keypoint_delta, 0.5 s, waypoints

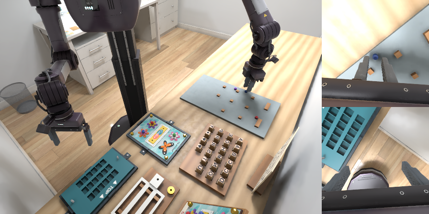R -348 536 357, -6 98 -17, -100 -6 0, 110. L 409 600 697, 0 100 0, 11 0 -99, 26. Base. Camera 646, -4 72 69, 100 5 0

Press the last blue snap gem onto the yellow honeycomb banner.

R500500500 L500516500501501500501501500 B500500500
